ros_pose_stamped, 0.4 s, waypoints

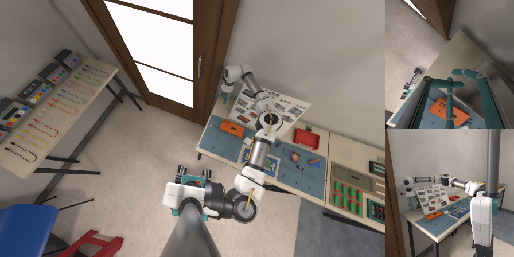R 725 -146 72, -2 -4 -100, -9 -99 5, 27, tips 0 34 176, 11 6 200, -11 7 200. Base. Camera 127 3 945, 35 6 -93, 15 -99 0
pose: {position: {x: 0.7248, y: -0.1464, z: 0.0715}, orientation: {x: 0.999, y: -0.047, z: -0.011, w: 0.022}}
gripper: {position: 0.0269}
thumb: {thumb_x: 0.0000, thumb_y: 0.0336, thumb_z: 0.1763}
index: {index_x: 0.0113, index_y: 0.0064, index_z: 0.1998}
middle: {middle_x: -0.0111, middle_y: 0.0066, middle_z: 0.1996}
base: {forward: 0.0000, left: 0.0000, turn_left: 0.000}

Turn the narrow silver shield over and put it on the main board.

pose: {position: {x: 0.7232, y: -0.1538, z: 0.0696}, orientation: {x: 0.929, y: -0.368, z: -0.004, w: 0.051}}
gripper: {position: 0.0267}
thumb: {thumb_x: 0.0000, thumb_y: 0.0330, thumb_z: 0.1767}
index: {index_x: 0.0104, index_y: 0.0058, index_z: 0.1990}
middle: {middle_x: -0.0109, middle_y: 0.0063, middle_z: 0.1996}
base: {forward: -0.0001, left: -0.0001, turn_left: 0.000}
